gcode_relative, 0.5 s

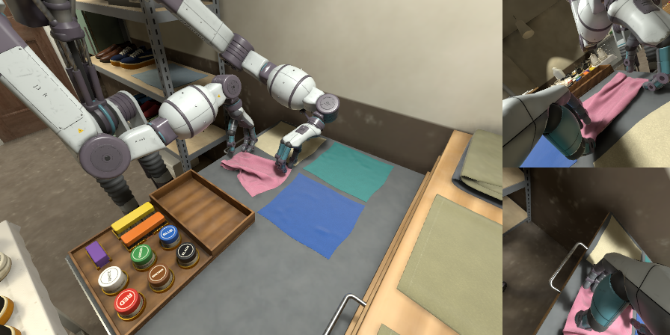R 349 260 33, 14 -48 -87, 29 86 -43, 52, tips 21 20 153, 30 89 153, 6 96 155. L 557 254 29, -8 -30 -95, 32 90 -31, 29, tips 21 -32 153, 30 -81 154, 6 -81 155. Base. Camera 804 -412 606, -39 66 -64, 87 50 -2

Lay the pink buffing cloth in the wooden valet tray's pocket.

T1 G91 G1 X-0.5 Y-0.5 Z3.6 A0.0 B0.0 C0.0 S73.8
T1 M100 (index) -1.3 0.5 0.0
T2 G91 G1 X-0.3 Y-0.7 Z3.5 A0.0 B0.0 C0.0 S51.5
T2 M100 (thumb) 0.5 -8.8 1.2
